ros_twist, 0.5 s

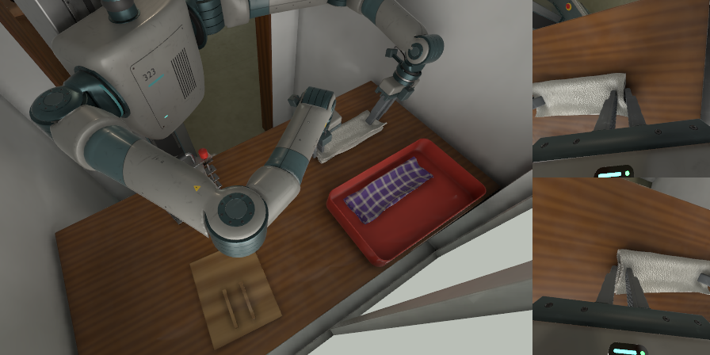R 508 141 818, 2 24 -97, 47 85 22, 19. L 622 353 818, -19 -15 -97, 46 86 -22, 18. Base. Camera 644 -384 1527, -28 44 -86, 87 49 -3

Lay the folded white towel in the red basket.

right_twist: {linear: {x: 0.007, y: 0.016, z: 0.001}, angular: {x: -0.01, y: 0.00, z: 0.00}}
right_gripper: {position: 0.005}
left_twist: {linear: {x: -0.008, y: -0.017, z: 0.000}, angular: {x: 0.00, y: -0.01, z: 0.01}}
left_gripper: {position: 0.006}
cmd_vel: {linear: {x: 0.000, y: 0.000}, angular: {z: 0.000}}
